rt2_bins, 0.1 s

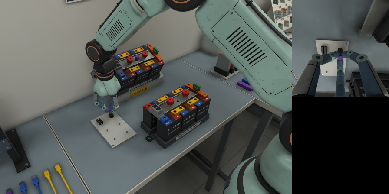R 537 141 48, 0 0 -100, -51 -86 0, 9, tips 0 -12 146, 10 6 145, -12 7 145. Base. Camera -11 444 584, 59 -52 -62, -67 -74 -1

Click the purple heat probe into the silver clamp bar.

0 127 127 136 128 128 128 202 128 128 128 128 128 128 128 128 128 128 128 128
